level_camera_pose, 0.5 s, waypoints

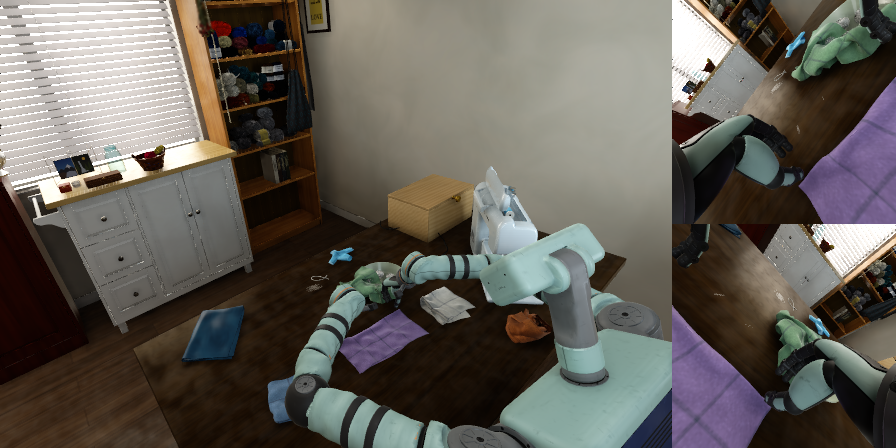R 114 794 934, 1 100 0, -59 1 81, 24, tips 13 21 104, 18 58 106, 3 58 105. L -57 795 827, 0 100 0, 48 0 -88, 24, tips 13 -21 105, 18 -57 106, 4 -58 105. Base. Camera 845, -4 47 88, 100 8 0
R529699484501600500441501581024t500500500i500500500m500500500 L486699457500600500548500412024t500500500i500500500m500500500 B500500500

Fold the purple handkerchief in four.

R536688480500600500412500548033t500495500i500505500m500505500 L485688451500600500506500400034t500505500i500495500m500495500
